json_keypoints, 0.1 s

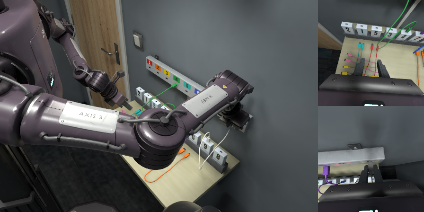R 707 -80 212, 45 20 -87, 41 -91 0, 15. L 341 221 148, 48 24 -84, 45 -90 0, 36. Base. Camera 281 -586 796, 20 75 -63, 97 -26 0
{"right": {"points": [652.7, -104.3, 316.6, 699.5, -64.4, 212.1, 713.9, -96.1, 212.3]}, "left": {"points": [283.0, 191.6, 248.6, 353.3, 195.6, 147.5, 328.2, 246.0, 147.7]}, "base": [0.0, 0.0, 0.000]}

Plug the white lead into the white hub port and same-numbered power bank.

{"right": {"points": [662.4, -100.7, 316.8, 713.7, -67.2, 213.1, 721.9, -85.5, 213.1]}, "left": {"points": [283.9, 191.2, 248.0, 354.0, 195.1, 146.7, 328.9, 245.5, 146.9]}, "base": [-0.3, -0.1, 0.000]}
